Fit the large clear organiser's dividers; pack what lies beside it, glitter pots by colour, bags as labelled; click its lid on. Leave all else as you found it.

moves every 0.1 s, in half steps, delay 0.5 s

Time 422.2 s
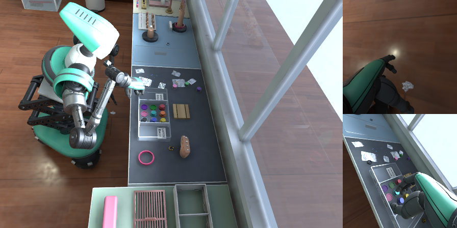C552 R484727447500600500578500562031t516524624i523569625m506570625r490540566l479539560e434744391 L429927600537589475563455436096t515512623i526364605m504402626r483355598l470408608e429794616

L520516476i500497497
L518516476500500496500
L520516476500500496500
L518516476500500496500i501498497
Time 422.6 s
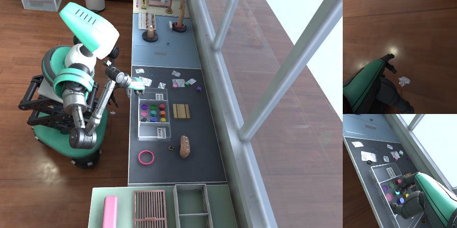C552 R484727447500600500578500562031t516524624i523569625m506570625r490540566l479539560e434744391 L433930596540588474562453437096t515512623i526360601m504402626r483355598l469405607e429797612

L518516476
L516516476500498496500
L514516481i500498497
L511516487498500498500i500498497
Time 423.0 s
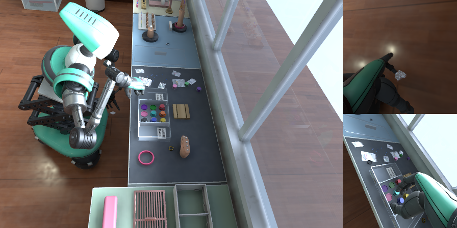C552 R484727447500600500578500562031t516524624i523569625m506570625r490540566l479539560e434744391 L437934591543587473560451437096t515512623i526356597m504402626r483355598l469405607e430800607

L505514493
L500514498i500498497
L498514500
L498514502i500498497
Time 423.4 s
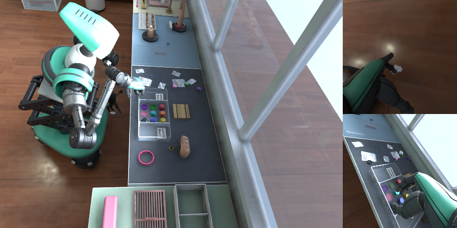C552 R484727447500600500578500562031t516524624i523569625m506570625r490540566l479539560e434744391 L441938586545585473560449438096t515512623i527357598m504402626r483355598l469405607e430804601

L500516500
L500516500i500498497
L498514500
L498512500i500498497
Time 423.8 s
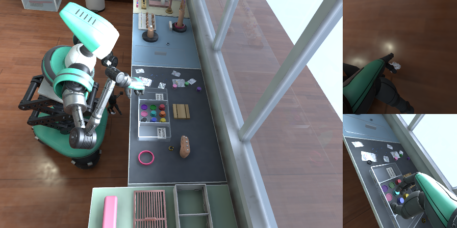C552 R484727447500600500578500562031t516524624i523569625m506570625r490540566l479539560e434744391 L442941584545585473559448438096t515512623i527358598m504402626r483355598l469405607e429806596

L500508500
hold
Li501498497
hold
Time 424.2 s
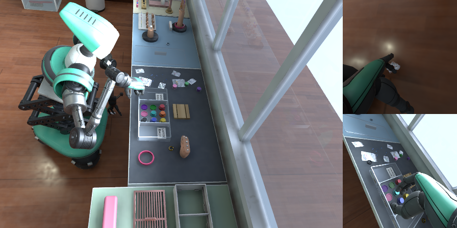C552 R484727447500600500578500562031t516524624i523569625m506570625r490540566l479539560e434744391 L442945585545585472559448438096t515512623i526358599m504402626r483355598l469405607e427809589

hold
Li500498497
hold
hold
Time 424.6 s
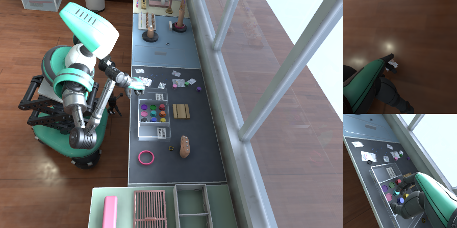C552 R484727447500600500578500562031t516524624i523569625m506570625r490540566l479539560e434744391 L442946584545585472559448438096t515512623i526359600m504402626r483355598l469405607e426810586

L500502500i500498497
L498504502
L496506502
L496506502i500498497
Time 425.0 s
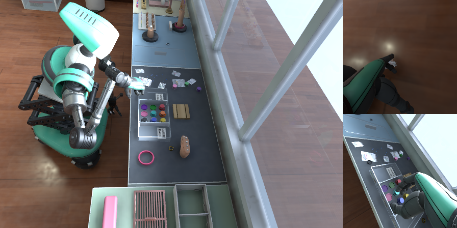C552 R484727447500600500578500562031t516524624i523569625m506570625r490540566l479539560e434744391 L442946584545585473559448438096t515512623i527359601m504402626r483355598l469405607e426810586

L494506503
L494506503
L496504502i500498497
hold
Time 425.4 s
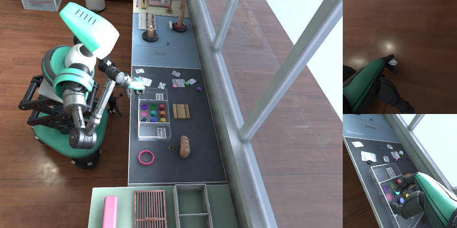C552 R484727447500600500578500562031t516524624i523569625m506570625r490540566l479539560e434744391 L442947585545585472559448438096t515512623i526360601m504402626r483355598l469405607e425811585

hold
Li501498497
hold
Li500497497r500501501
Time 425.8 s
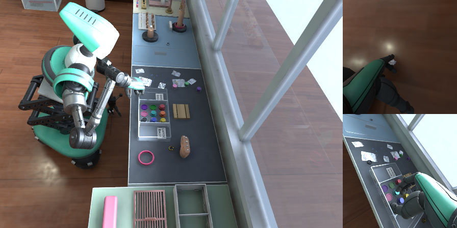C552 R484727447500600500578500562031t516524624i523569625m506570625r490540566l479539560e434744391 L441948585545585472559448438096t515512623i526361602m504402626r483355598l469405607e423812581

Li498506505r501506506
Li497506505r502506506
Li498504504r502506506
Li499502502r502506505
Li499502502r501506505
Li499503503r501506505
Li499503502r501507505
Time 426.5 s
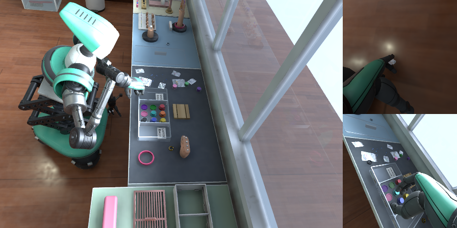C552 R484727447500600500578500562031t516524624i523569625m506570625r490540566l479539560e434744391 L441948585545585472559448438096t515512623i526361603m504402626r483357599l469405607e422812580

Li500504503r501507505
Li499506505r501507505
Li499506505r501507504
Li499507504r501507504
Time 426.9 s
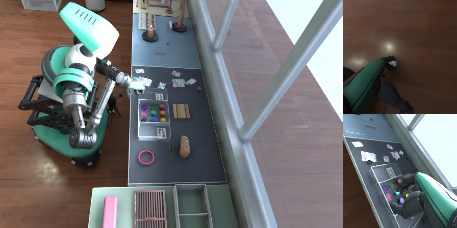C552 R484727447500600500578500562031t516524624i523569625m506570625r490540566l479539560e434744391 L441948585545585472559448438096t515512623i524367608m504402626r485365606l469405607e422812580

Lr500507504
Li500507504r500507504
Lr500507503
Lr501507503
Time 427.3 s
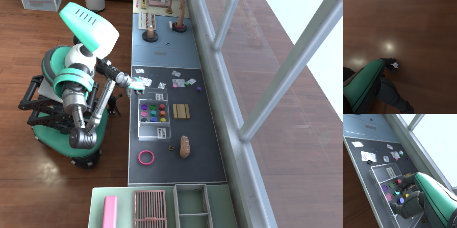C552 R484727447500600500578500562031t516524624i523569625m506570625r490540566l479539560e434744391 L441948585545585473559448438096t515512623i523374613m504402626r486372612l469405607e422812580

Li499501501r501505502
L500500500i499506503r502508503
Li499507503r501508503
Li499507503r500508502
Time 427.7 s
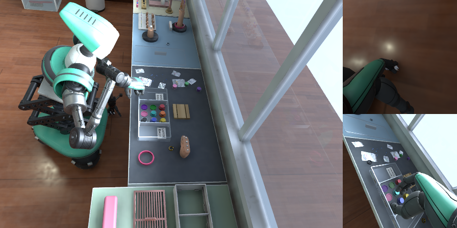C552 R484727447500600500578500562031t516524624i523569625m506570625r490540566l479539560e434744391 L441948585545585473559448438096t515512623i522384619m504402626r486380617l469405607e422812580

Li499506502r500507502
Lr500506501
Li499504502r500505501
Li499505502
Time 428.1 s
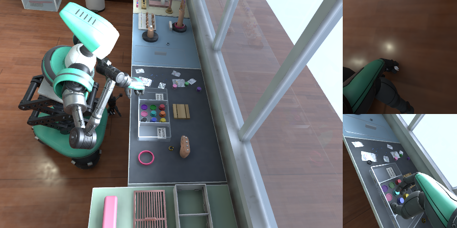C552 R484727447500600500578500562031t516524624i523569625m506570625r490540566l479539560e434744391 L441948585545585473559448438096t515512623i522386621m504403626r486387620l469405607e422812580

Lr500503500
Li499502501
Li499499500r501502500
Li499498499r501502500
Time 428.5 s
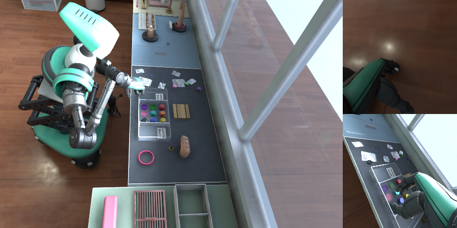C552 R484727447500600500578500562031t516524624i523569625m506570625r490540566l479539560e434744391 L441948585545585472559448438096t515512623i522393623m504403626r487398623l469405607e422812580

Lr500502500
Li499501500r500502500
Li499503501r500502500
Li499504501
Li499504501r500502499
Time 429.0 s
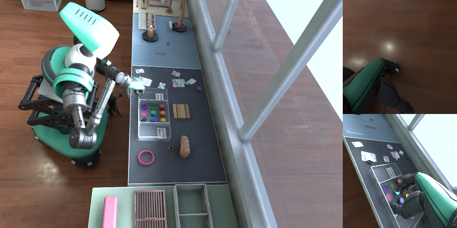C552 R484727447500600500578500562031t516524624i523569625m506570625r490540566l479539560e434744391 L441948585545585472559448438096t515512623i522394624m504403626r487402623l469405607e422812580

hold
Li499504501r500502499
Li499505501r500503500
hold
Li499504501r500502500
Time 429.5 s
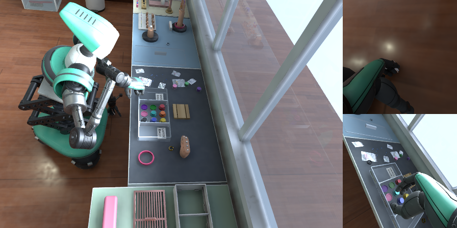C552 R484727447500600500578500562031t516524624i523569625m506570625r490540566l479539560e434744391 L441948585545585472559448438096t515512623i522394624m504403626r487404623l469405607e422812580

Li499504501
Li499504501
hold
hold
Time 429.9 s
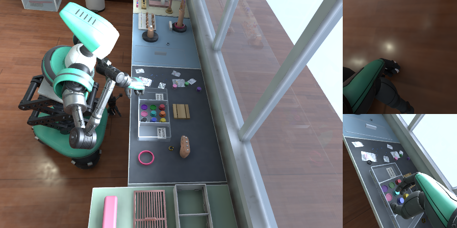C552 R484727447500600500578500562031t516524624i523569625m506570625r490540566l479539560e434744391 L441948585545585472559448438096t515512623i522398625m503403626r487408622l469405607e422812580

hold
hold
hold
hold
hold
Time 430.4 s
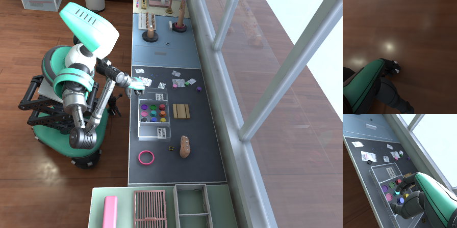C552 R484727447500600500578500562031t516524624i523569625m506570625r490540566l479539560e434744391 L441948585545585472559448438095t515512623i523401626m503403626r487409622l469405607e422812580

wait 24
L500498500
L500494500
L502492500
L502492500i499501500
L500488500
L500484500i499501500
L502482500i499502500
L502482500
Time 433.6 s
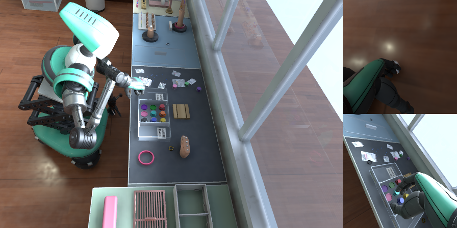C552 R484727447500600500578500562031t516524624i523569625m506570625r490540566l479539560e434744391 L441947585545585473559448438095t515512623i523402626m503402626r487409622l469405607e424811583

L504476504
L505470508i499502500
L505466510i499502500
L507466509i499502500
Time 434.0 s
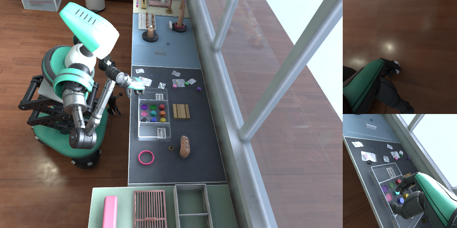C552 R484727447500600500578500562031t516524624i523569625m506570625r490540566l479539560e434744391 L441945585545585473559448438095t515512623i523402626m503402626r487409622l469405607e427809590

L507468509i499503500
L507468509
L505470508i499503500
L503474508i499503500
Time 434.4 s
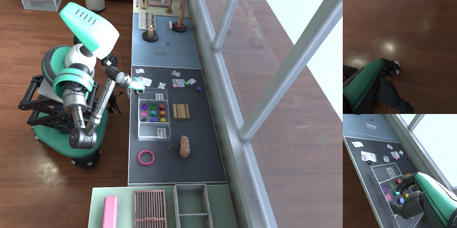C552 R484727447500600500578500562031t516524624i523569625m506570625r490540566l479539560e434744391 L441940586545585473559449438094t515512623i522404626m503402626r487409622l469405607e429806597

L502484504
L502494502
hold
hold
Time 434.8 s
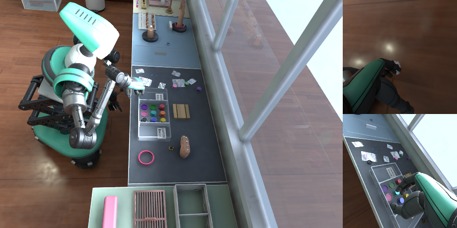C552 R484727447500600500578500562031t516524624i523569625m506570625r490540566l479539560e434744391 L442933588545585473559448438093t515512623i522406626m503402626r487409622l469405607e432800606

hold
hold
hold
hold
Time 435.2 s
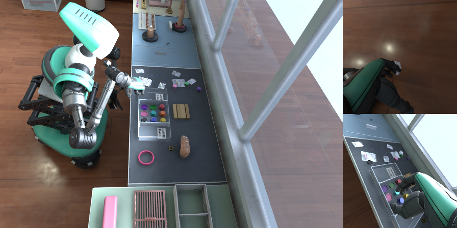C552 R484727447500600500578500562031t516524624i523569625m506570625r490540566l479539560e434744391 L443929589545585473559448438092t515512623i522409626m504402626r487409622l469405607e432798609

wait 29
L493492509
L488484519
L484480526
L484480524
L482480526
L484480526
L484480526
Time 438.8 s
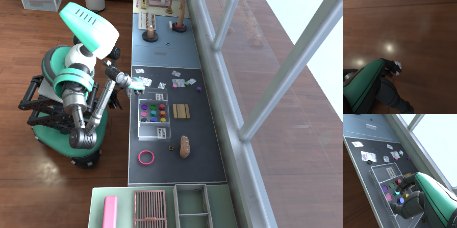C552 R484727447500600500578500562031t516524624i523569625m506570625r490540566l479539560e434744391 L442928590545585473559448438092t515512623i522409626m504402626r487409622l469405607e432797610

L484480524
L484482524
L486484521
L491490513
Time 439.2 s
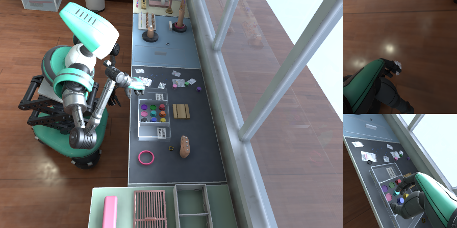C552 R484727447500600500578500562031t516524624i523569625m506570625r490540566l479539560e434744391 L438924596545585473560448438092t515512623i522409626m504402626r487409622l469405607e430793616

hold
hold
hold
hold
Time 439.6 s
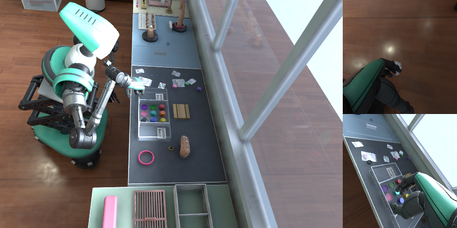C552 R484727447500600500578500562031t516524624i523569625m506570625r490540566l479539560e434744391 L435920601545585473560449438092t515512623i522409626m504401626r487409622l469405607e428788622

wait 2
R500500500 L500498500
L500496500
Re494496499 L500494500
L500492500
R498500500e484490496 L500490500e492490497
Re477488494 L500490502e491490495
Re475482494 L502486502502500498500e493486493
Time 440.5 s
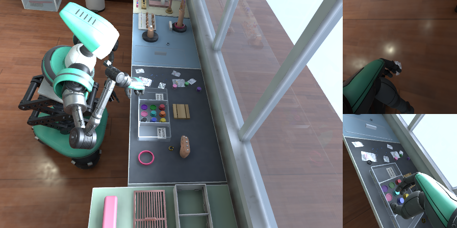C552 R484727447500600500578500562031t516524624i523569625m506570625r490540566l479539560e434744391 L434919601545585473560448438092t515512623i522410626m504401626r487409622l469405607e428788623

R500502500e475484494 L500486498e495486494
Re471480495 L500484498500500500500e495482494
Re469478493 L500482500e495480494
Re467474493 L500480500e495478494
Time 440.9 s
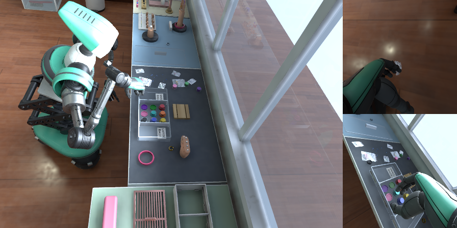C552 R484727447500600500578500562031t516524624i523569625m506570625r490540566l479539560e431742390 L435917602545585473559448438092t515512623i522410626m504401626r487409622l469405607e426785622

Re465470493 L500478500e493478493
R500502498e461466494 L500478500e493476493
Re459462494 L500476500e495474492
R498502500e459460494 L498476498e495474490
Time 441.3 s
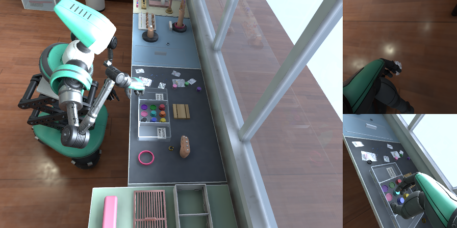C552 R484727447500600500578500562031t516524624i523569625m506570625r490540566l479539560e427740389 L435914602546585473559448438092t515512623i522410626m504401626r487409622l469405607e426783622

Re459454494 L500474500e493472491
Re459450496 L500474500e493472491
Re463454495 L498474500e495472490
R500500500e476468498 L498474500e495472490
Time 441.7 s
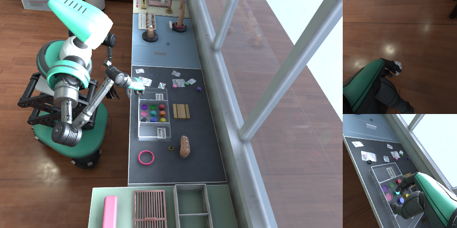C552 R484727447500600500578500562031t516524624i523569625m506570625r490540566l479539560e420733388 L435910602546585473559448438092t515512623i522410626m504401626r487409622l469405607e424778620

Re490488501 L500474500e495472490
Re498500504 L500474500e495470488
Re498502504 L498472498e495470488
R498498500e494496505 L498474500e493472491
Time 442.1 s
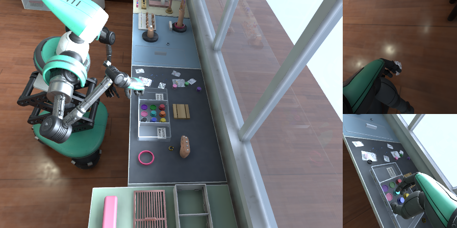C552 R484727447500600500578500562031t516524624i523569625m506570625r490540566l479539560e411724386 L435904602546585473559448438092t515512623i522410626m504401626r487409622l469405607e423772619

Re492494505 L498474500e493474491
Re492492503 L500476500e495474490
Re490490503 L500476500e497474490
Re490488503 L498478500e497476490
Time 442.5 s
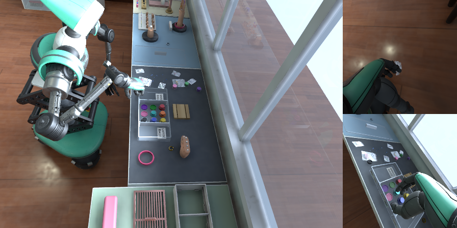C552 R484727447500600500578500562031t516524624i523569625m506570625r490540566l479539560e408720387 L435898601546585473559448438092t515512623i522410626m504401626r487409622l469405607e422764616

Re490488503 L500476500e495476492
Re492488503 L498478498e495478492
R498498500e492490503 L498482500e497480492
Re492490503 L500484500e497482492
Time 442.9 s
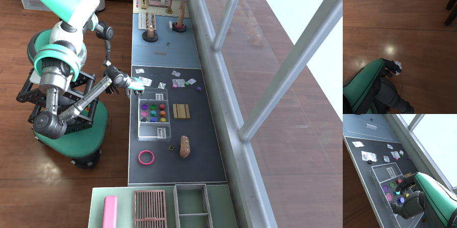C552 R484727447500600500579500562031t516524624i523569625m506570625r490540566l479539560e406718388 L435892601546585473559448438092t515512623i522410626m504401626r487409622l469405607e420759614

Re494490503 L500484500e497482494
R500498500 L500484500e498484496
L498488500e498486496
L498490500e498490496
